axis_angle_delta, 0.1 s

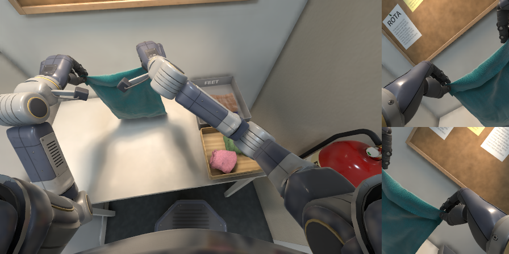R 577 156 1161, 55 26 -79, 72 33 61, 0, tips 16 38 125, 22 53 127, 4 51 127, -13 47 122, -28 49 109. L 517 358 1162, 61 7 -79, -79 -9 -61, 0, tips 15 -38 125, 21 -53 126, 4 -50 127, -13 -47 122, -28 -49 109. Base. Head 0 58. Camera 102 2 1507, 53 0 -85, 0 -100 0

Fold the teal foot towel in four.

right position: 1.9 0.6 2.2; rotation: 0.38 -0.91 0.13 3.8; thumb: 0.0 1.9 -0.7; index: -0.2 -1.3 -0.5; middle: 0.1 -0.7 -0.4; ring: 0.0 0.1 0.0; little: 0.0 0.1 0.0
left position: 1.6 0.6 2.1; rotation: 0.12 -0.95 0.28 3.6; thumb: 0.2 -2.0 -0.7; index: -0.1 1.4 -0.5; middle: 0.0 0.8 -0.4; ring: 0.0 0.0 0.0; little: 0.0 -0.1 0.0
base: 0.0 0.0 0.0
